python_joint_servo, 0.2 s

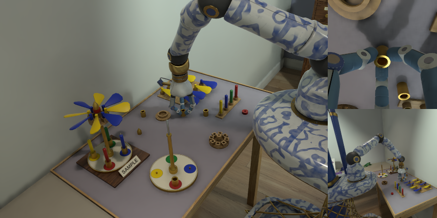R joints -36 57 -31 98 45 39 82, 528 104 29, -1 0 -100, -22 -98 0, 14, tips 0 -15 145, 13 8 145, -14 7 146. Torso joints 561. Base. Camera -175 790 761, 62 -52 -59, -69 -71 -10
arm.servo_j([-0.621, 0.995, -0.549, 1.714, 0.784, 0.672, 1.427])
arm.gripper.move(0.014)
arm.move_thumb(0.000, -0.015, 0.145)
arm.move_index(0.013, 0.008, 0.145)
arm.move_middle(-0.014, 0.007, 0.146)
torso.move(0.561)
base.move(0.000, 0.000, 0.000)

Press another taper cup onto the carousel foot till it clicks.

arm.servo_j([-0.688, 0.945, -0.565, 1.766, 0.773, 0.674, 1.469])
arm.gripper.move(0.000)
arm.move_thumb(0.000, 0.003, 0.135)
arm.move_index(-0.011, -0.006, 0.129)
arm.move_middle(0.011, -0.006, 0.129)
